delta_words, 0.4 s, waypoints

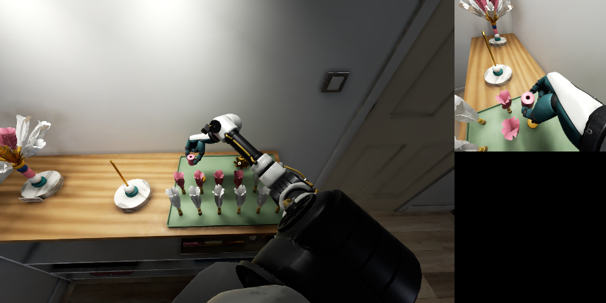R -146 580 518, -34 84 -42, -77 1 64, 16, tips 15 25 124, 16 67 125, 6 44 64, -10 42 57, -22 41 52. Base. Head -46 46. Camera 1551, 0 72 69, 100 0 0

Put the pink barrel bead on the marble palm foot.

R left 141 up 57 near 25 cw 6 close 15t500508498i501493498m500500500r500500501l501499500 B500500500 E501500
